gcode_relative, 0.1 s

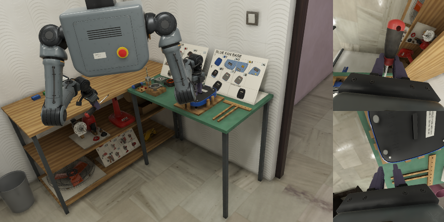R 318 -414 147, 0 0 -100, 58 -82 0, 27. L 312 223 144, 37 -11 -92, 67 72 19, 27. Base. Camera -1203 -200 933, 86 0 -51, -7 -99 -11

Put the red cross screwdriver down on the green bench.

T2 G91 G1 X0.0 Y0.0 Z0.0 A0.0 B0.0 C0.0 S0.0
M100 (base) 0.5 0.9 -2.5
